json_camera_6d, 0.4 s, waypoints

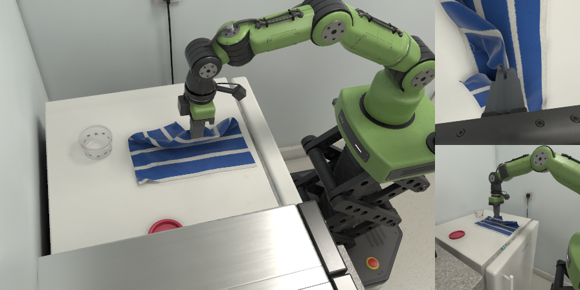R -50 -32 1057, -10 63 77, 26 76 -59, 2. Camera 882, 7 -63 -78
{"arm": {"position": [-0.050, -0.032, 1.057], "rotation": [0.959, -0.146, 0.241, 0.264, 0.762, -0.591], "gripper": 0.002}}

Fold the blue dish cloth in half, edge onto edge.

{"arm": {"position": [-0.044, 0.013, 1.067], "rotation": [0.960, -0.152, 0.234, 0.264, 0.763, -0.590], "gripper": 0.001}}
